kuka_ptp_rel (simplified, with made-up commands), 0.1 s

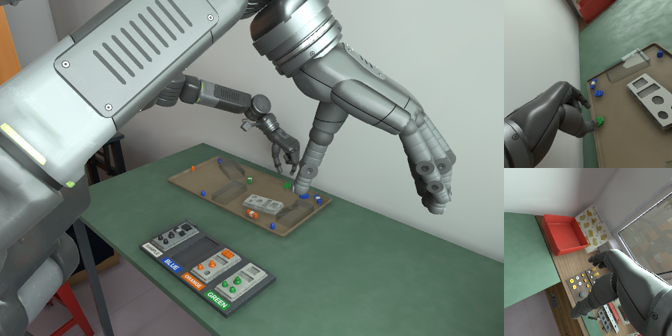R joints 119 32 -79 75 -101 92 -138, 580 -179 472, 0 0 -100, 100 0 0, 96, tips 15 -12 123, 21 106 124, 4 106 125, -13 107 122, -28 104 102. L joints 88 78 -111 54 147 -48 -74, 455 628 73, 4 -2 -100, -92 40 -4, 14, tips 15 -26 125, 15 -67 125, 6 -43 74, -10 -40 66, -22 -39 60. Torso joints 255. Base. Camera 529 -522 661, -14 88 -45, 99 14 -3

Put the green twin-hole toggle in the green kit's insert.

L: PTP_REL {A1 -2.00, A2 -0.57, A3 0.49, A4 -0.79, A5 1.91, A6 1.04, A7 -1.21}
L: GRIP(13.6)
